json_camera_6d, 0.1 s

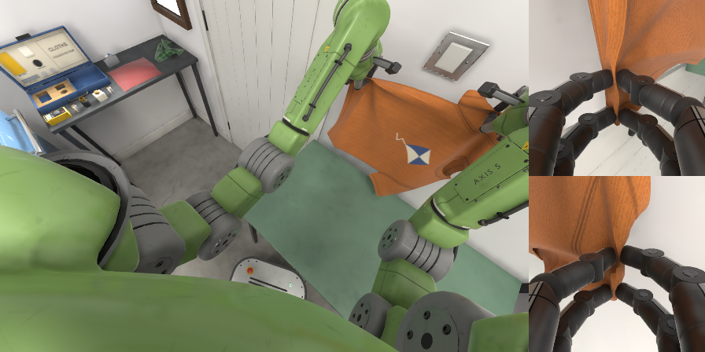R 507 -125 412, 54 -20 82, 42 -78 -46, 0, tips 18 -6 147, 18 9 147, -18 5 148, -18 -11 147. L 277 -287 559, 45 -7 89, -51 80 32, 0, tips 20 6 147, 18 -10 148, -18 -7 148, -18 9 147. Base. Camera 1565, 0 -49 -87
{"right": {"position": [0.507, -0.125, 0.412], "rotation": [-0.731, -0.595, 0.334, 0.421, -0.779, -0.465], "gripper": 0.000, "thumb": [0.018, -0.006, 0.147], "index": [0.018, 0.009, 0.147], "middle": [-0.018, 0.005, 0.148], "ring": [-0.018, -0.011, 0.147]}, "left": {"position": [0.277, -0.287, 0.559], "rotation": [0.733, 0.596, -0.329, -0.507, 0.800, 0.322], "gripper": 0.000, "thumb": [0.020, 0.006, 0.147], "index": [0.018, -0.010, 0.148], "middle": [-0.018, -0.007, 0.148], "ring": [-0.018, 0.009, 0.147]}, "base": [0.000, 0.000, 0.000]}

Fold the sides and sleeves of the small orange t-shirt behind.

{"right": {"position": [0.504, -0.133, 0.416], "rotation": [-0.743, -0.587, 0.322, 0.414, -0.781, -0.467], "gripper": 0.000, "thumb": [0.019, 0.024, 0.129], "index": [0.018, -0.032, 0.119], "middle": [-0.018, -0.037, 0.116], "ring": [-0.018, 0.030, 0.119]}, "left": {"position": [0.270, -0.293, 0.561], "rotation": [0.744, 0.585, -0.322, -0.498, 0.808, 0.316], "gripper": 0.000, "thumb": [0.018, -0.024, 0.128], "index": [0.018, 0.033, 0.118], "middle": [-0.018, 0.035, 0.117], "ring": [-0.018, -0.032, 0.119]}, "base": [-0.002, 0.002, -0.012]}
